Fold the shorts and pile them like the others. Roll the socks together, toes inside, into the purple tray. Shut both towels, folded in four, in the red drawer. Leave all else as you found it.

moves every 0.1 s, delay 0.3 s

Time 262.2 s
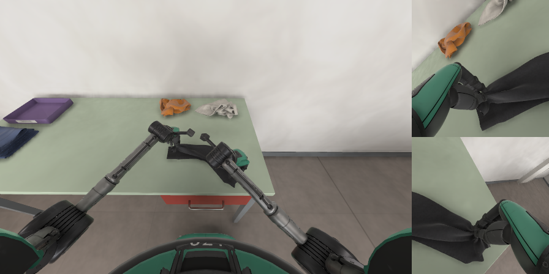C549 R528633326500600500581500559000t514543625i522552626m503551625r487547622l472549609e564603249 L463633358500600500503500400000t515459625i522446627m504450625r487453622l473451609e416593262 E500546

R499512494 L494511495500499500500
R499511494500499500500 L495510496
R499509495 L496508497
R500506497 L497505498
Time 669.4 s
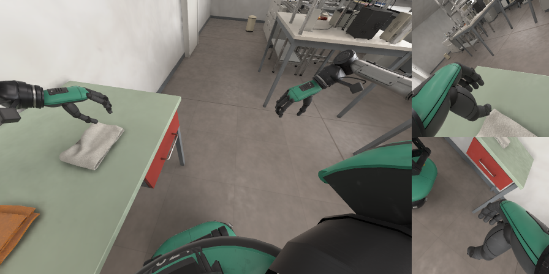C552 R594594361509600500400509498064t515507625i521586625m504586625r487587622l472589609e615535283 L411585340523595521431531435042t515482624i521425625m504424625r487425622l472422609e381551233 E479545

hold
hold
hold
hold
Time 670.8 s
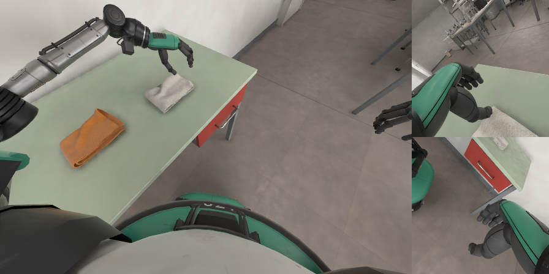C562 R641592302506600498412507548050t515514625i521579626m504579626r487580622l472580609e626531220 L474582370529595508408530474052t515487625i521419625m504419625r487419622l473416609e396548290 E509554

R457511513506502505500t500509498i500495499m500497499 L486502493499493502500
R457511513505502505500t502526493i500487497m501494498 L486502493499494501500
R458512513505502505500t500502500i500498500m500499500 L486502493499494501500
R458513514506502505500t499489502i500505501 L486502493499494502500
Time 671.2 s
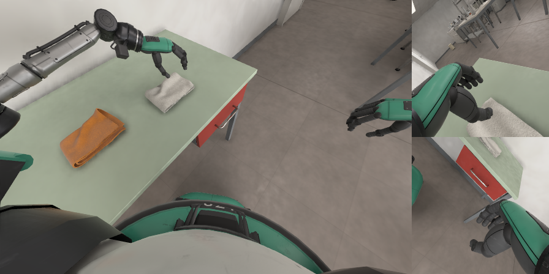C562 R622597308500600506414497550038t515520624i521573625m504574625r487573622l472575609e626530218 L468583367526596509411528465057t515489625i521417625m504417625r487417622l472415609e390546285 E509554

R459513514506502505500 L486502493499493502500
R459512514506503505500t500493501 L486502493499493501500
R459512514506503505500 L486502493499494501500
R459513515505502505500 L485502493499494502500
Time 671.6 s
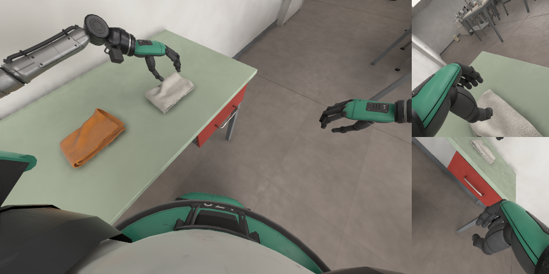C562 R604602314493599513416487552026t515529623i521569625m504571625r487573622l472574609e626532219 L462584364523597510414525456057t515489625i521417625m504417625r487417622l472415609e386544280 E509554

R459514515505502504500 L485502493499493502500
R459514516505502503500 L486502494499493502500
R460513516505502502500e496515518 L486502493499494502500
R460514516504503502500 L486502493499494501500
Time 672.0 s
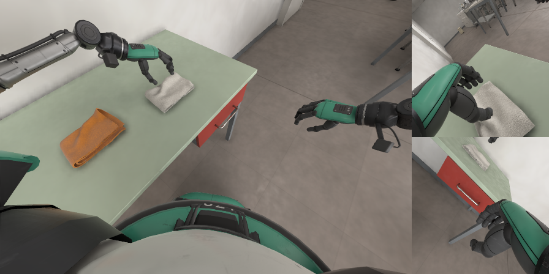C562 R586608321487597521419477554035t515522624i521572625m504572625r487573622l472574609e626537223 L456585362520597511418523448057t515489625i521417625m504417625r487417622l472415609e381541275 E509554

R460514516504503502500 L485502493499494501500
R459515516504503502500 L485503493499493502500
R460515517505503502500 L486503493499493502500
R461516517505502502500 L486502493499494502500
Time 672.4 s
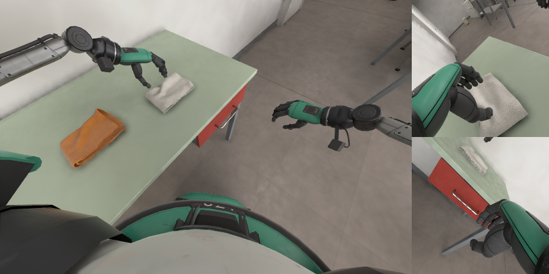C562 R569614328484595527422471555035t515522624i521572625m504572625r487573622l472574609e624544231 L450586359517598511423520440057t515489625i521417625m504417625r487417622l472415609e378538269 E509554

R461517517504502502500 L485502494499494502500
R461516518504503502500 L486502493499493501500
R461516517505503502500 L486502493499493501500
R465515516504502501500 L487502494499494502500
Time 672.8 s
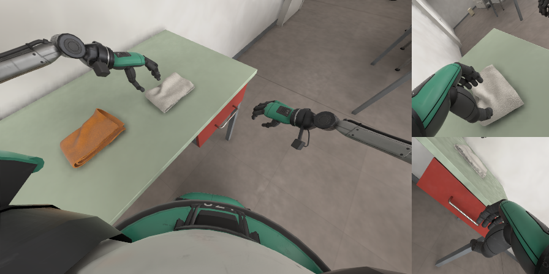C562 R552621336482593533425465556035t515522624i521572625m504572625r487573622l472574609e620553241 L444587356513598512429518432057t515489625i521417625m504417625r487417622l472415609e376535264 E509554

R471514514503502501500 L488502495499495502500
R478510512503502501500 L492501495499496501500
R485508509502502501500 L494500497
R492505505 L497500498500499500500
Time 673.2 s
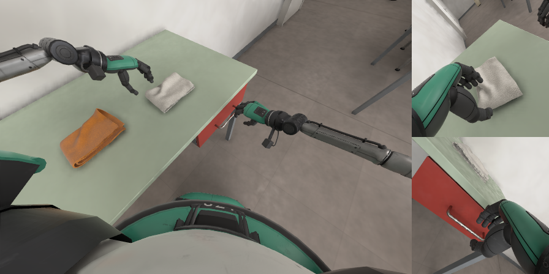C562 R538627342481590539427460556035t515522624i521572625m504572625r487573622l472574609e612563250 L438588354511599512434516426057t515489625i521417625m504417625r487417622l472415609e374532259 E509554

R498502502501501500500
hold
hold
R500500499
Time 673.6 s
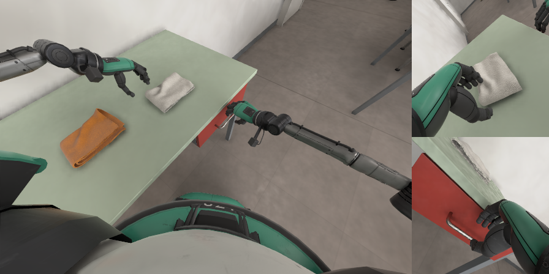C562 R529631347480589541429458557035t515522624i521572625m504572625r487573622l472574609e605571252 L435588352509599511438514423057t515489625i521417625m504417625r487417622l472415609e373531257 E509554

hold
L500499501
L501499501
hold
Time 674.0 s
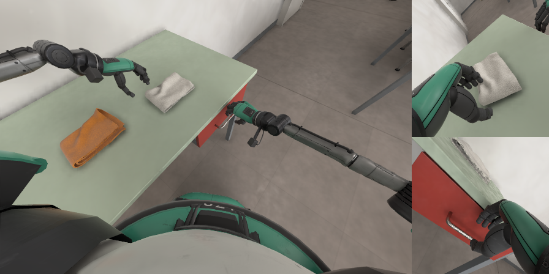C562 R529631347481589542429458557035t515522624i521572625m504572625r487573622l472574609e605572251 L435588352509599511438514423057t515489625i521417625m504417625r487417622l472415609e373531257 E509554

hold
hold
R499502502i500499500r500497500l500497500
R498505503t501511498i500496499m500498499
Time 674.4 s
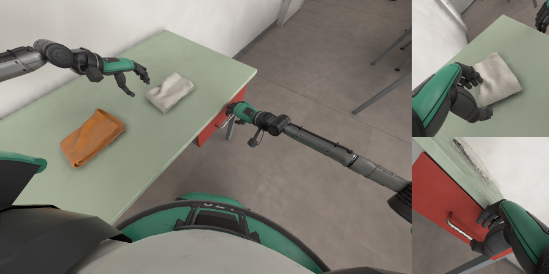C562 R529631347481589542429458557035t515522624i521572625m504572625r487573622l472574609e605572251 L435588352509599511438514423057t515489625i521417625m504417625r487417622l472415609e373531257 E509554

R498509505t500502500i500499500m500498500
R498512506t500506499i500498500r500499500
R497513507t501519495i500490498m500494499
R497513507t500499500i500501500m501500500
R497514507t501508498i500495499m500496499
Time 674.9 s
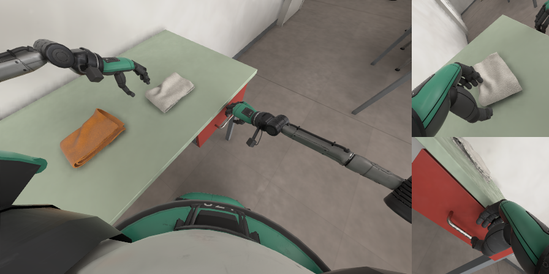C562 R528633348481589542429458557028t516527623i521570624m504570624r487570622l472572609e604572252 L435588352509599511438514423057t515489625i521417625m504417625r487417622l472415609e373531257 E509554

R497514507t499488503i500504502m500502501
R497513506
R497511505
R498509504i500501500
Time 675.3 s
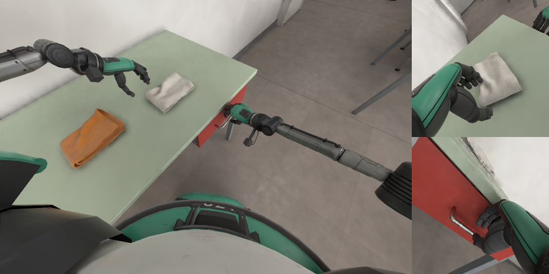C562 R527639351481589542429458557018t516534622i521567624m504568624r487570622l472572609e601572257 L435588352509599511438514423057t515489625i521417625m504417625r487417622l472415609e373531257 E509554

R498506504
R498504503
Rm500503501
hold
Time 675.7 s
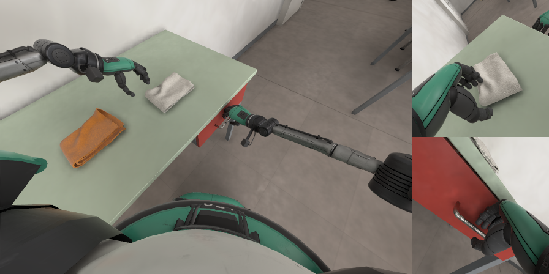C562 R526644353480588543430457556027t515525624i521568626m504567625r487570622l472572609e598570262 L435588352509599511438514423057t515489625i521417625m504417625r487417622l472415609e373531258 E509554

Rm500504501
Rt500502500i500497500m500498500r500497500l500497500
Rt500505500i500495500m500495500r500495500l500495500
Ri500495500m500495500r500494500l500495500
Rt500504500i500495500m500495500r500494500l500495500
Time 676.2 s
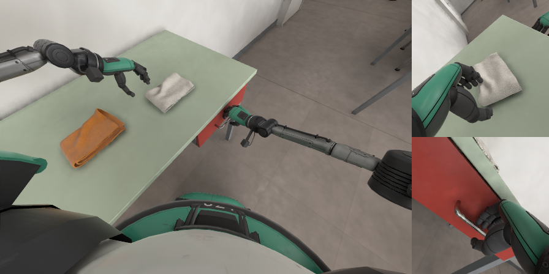C562 R526644354480588543430456556028t515525624i521569625m504567626r487570622l472572609e598570263 L435588352509599511438514423057t515489625i521417625m504417625r487417622l472415609e373531258 E509554

Rt500504500i500495500m500495500r500494500l500495500
Ri500494500m500495500r500494500l500495500
Rt500504500i500494500m500495500r500494500l500495500
Rt500504500i500494500m500495500r500494500l500495500
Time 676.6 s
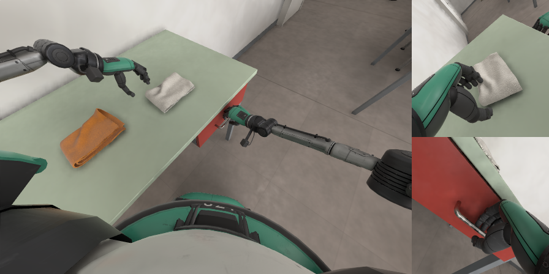C562 R526644354480588543430457556017t515530624i521563626m504560625r487563622l472566609e597570263 L435588352509599511438514423057t515489625i521417625m504417625r487417622l472415609e373531257 E509554

Rt500504500i500494500m500495500r500494500l500495500
Rt500504500i500495500r500500499l500495500
Rm500500499l500495500
Rt501515494i499491496m500495497r501495498l500493500
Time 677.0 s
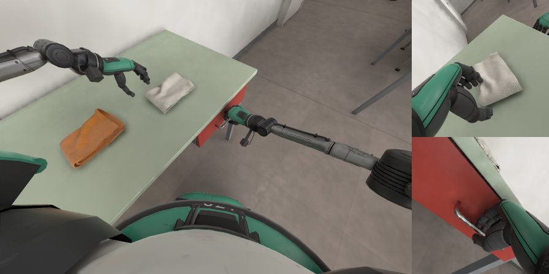C562 R526644354481588542429457557007t515534624i521556626m504555626r487557622l472560609e597570263 L435588352509599511438514423057t515489625i521417625m504417625r487417622l472415609e373531257 E509554

Rt504530486i498482491m501490495r501495498
Rt506539477i498476487m501486493r501493497
Rt505536478i497479488r501492496 L500499499
Rt505536479i496479489
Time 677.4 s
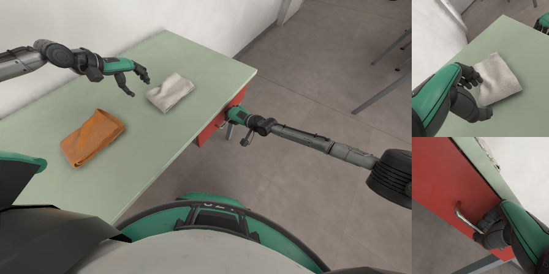C562 R526645354481589542429458557000t515538624i521552626m504553625r487556622l472552609e597570263 L435588352509599511438514423057t515489625i521417625m504417625r487417622l472415609e373531257 E509554

Ri497478488m503489494l501500500
hold
hold
hold
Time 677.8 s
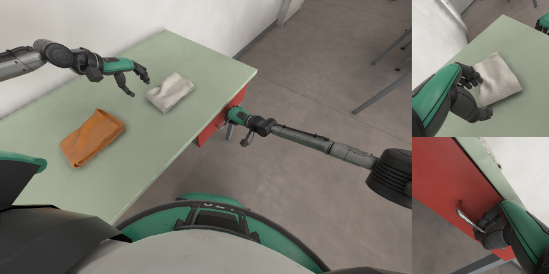C562 R526645354481589542429458556000t515542622i521549625m502550625r487556622l472549609e597570263 L435588352509599511438514423057t515489625i521417625m504417625r487417622l472415609e373531257 E509554

R503497497
R507498494
R512498490
R517499486
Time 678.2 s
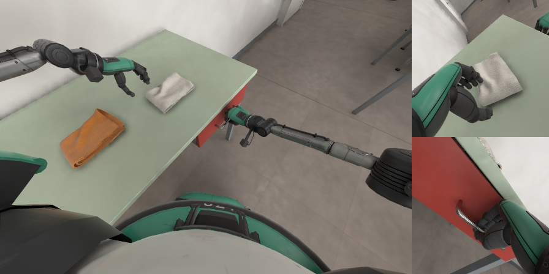C562 R526645354481589542429458556000t515542623i521550625m504549625r487556622l472549609e597570263 L435588352509599511438514423057t515489625i521417625m504417625r487417622l472415609e373531257 E509554

R520499483
R519499484
R518499485
R517499485
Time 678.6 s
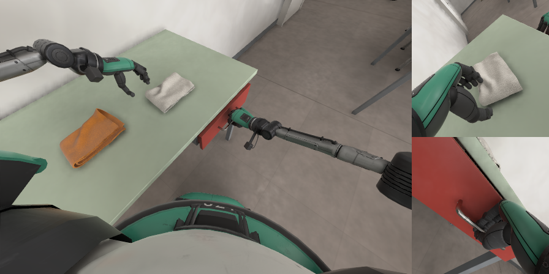C562 R531646350481588543429458556000t515542622i521550625m504549625r487556622l472549609e600569261 L435588352509599511438514423057t515489625i521417625m504417625r487417622l472415609e373531257 E509554

R518499485
R518499485
R518499485
R518499485t507535479i497477488m501489494l500499499
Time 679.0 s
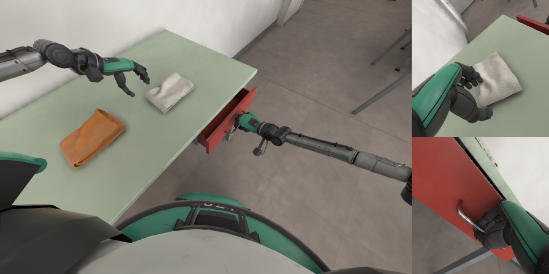C562 R537646345481588543429457556000t515542622i521550625m504549625r487556622l472549609e606565256 L435588352509599511438514423057t515489625i521417625m504417625r487417622l472415609e373531257 E509554

R518499485
R518499485
R518499485e510486494
R518499485e510487493
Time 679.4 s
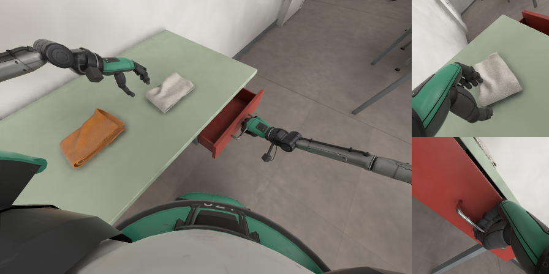C562 R545646338481588543429457556000t515542623i521550625m507549625r487556622l472549609e611561253 L435588352509599511438514423057t515489625i521417625m504417625r487417622l472415609e373531257 E509554

R518499485
R518499485
R518499485
R518499485
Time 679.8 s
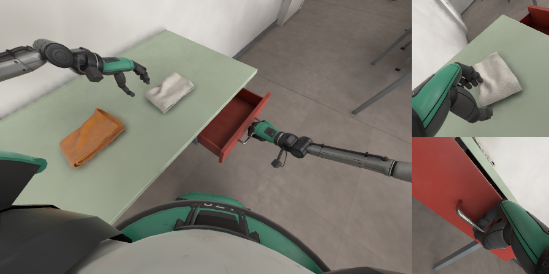C562 R553645332481588543429457556000t516542623i521550625m508548625r487556622l472548608e615556250 L435588352509599511438514423057t515489625i521417625m504417625r487417622l472415609e373531257 E509554

R517499486
R515499488
R512499490
R508499493
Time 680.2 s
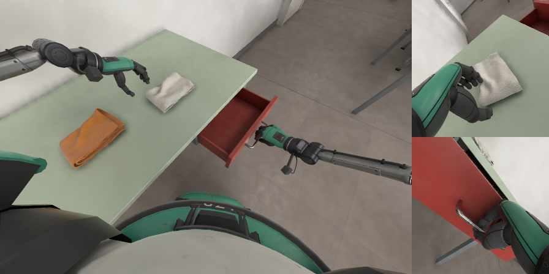C562 R560645326481588543429457556000t516542623i521550625m508548625r487556622l472548608e618553245 L435588352509599511438514423057t515489625i521417625m504417625r487417622l472415609e373531257 E509554

R504499496t506535480l501500500
hold
hold
R503499497t505532482i497479489m497491494r501493497
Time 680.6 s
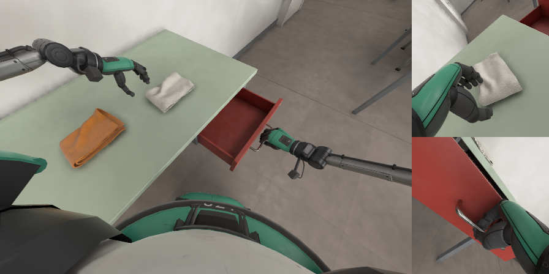C562 R564645323481588543429458556000t516542623i521550625m508548625r487556622l472548608e620550242 L435588352509599511438514423057t515489625i521417625m504417625r487417622l472415609e373531257 E509554

R506499495t504525488i498483492m497493496r501494498
R509499493t503520491i498485493m498494496l501499500
R509499494t504517493i499487495m500495497
R509499494t504515494i500489495r501495498
R508499494t503513495i498489495l501500500
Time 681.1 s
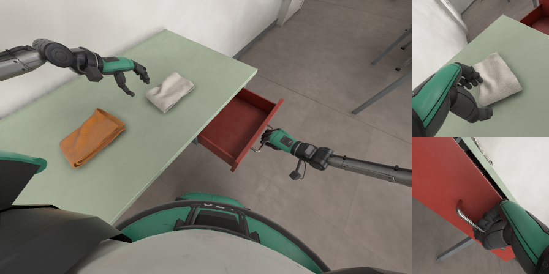C562 R565645322481589542429458556000t515542623i521550625m505548625r487556622l472548608e621550241 L435588352509599511438514423057t515489625i521417625m504417625r487417622l472415609e373531257 E509554

R508499493t502512496m500496498
R508499494i498491496
R509499494t503511497i500492497r501496499
R508499494
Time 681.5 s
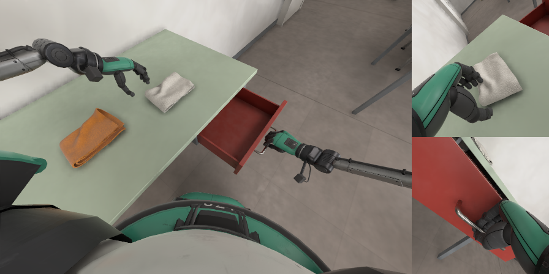C562 R569645319481588542429458556000t515541623i522550625m504548625r487556622l473548609e622548240 L435588352509599511438514423057t515489625i521417625m504417625r487417622l472415609e373531257 E509554

R506499496t503510496m501496497l499500500
hold
Rt502510497
hold
